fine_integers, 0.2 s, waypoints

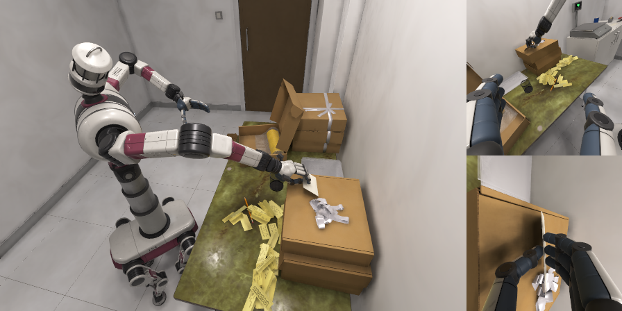R 687 -574 308, 73 -37 -58, 51 -27 82, 0, tips 0 -9 145, 23 8 146, 0 8 147, -23 7 147. L 467 48 418, 18 -92 -34, -96 -8 -28, 126, tips 0 76 145, 23 -74 147, 0 -74 147, -23 -74 147. Camera 106 -1087 1078, 34 69 -64, 86 -51 -9
68724,-57383,30847,19265,11695,6098,0,0,-926,14475,2303,800,14650,0,754,14677,-2303,713,14670,46723,4774,41785,14520,-16283,13085,12610,0,7575,14485,2303,-7410,14652,0,-7410,14652,-2303,-7410,14652

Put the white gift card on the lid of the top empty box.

68755,-57383,30877,19269,11699,6102,532,0,-1275,14474,2303,1148,14649,0,1153,14677,-2303,1114,14669,46718,4763,41780,14521,-16282,13081,12610,0,7575,14485,2303,-7410,14652,0,-7410,14652,-2303,-7410,14652
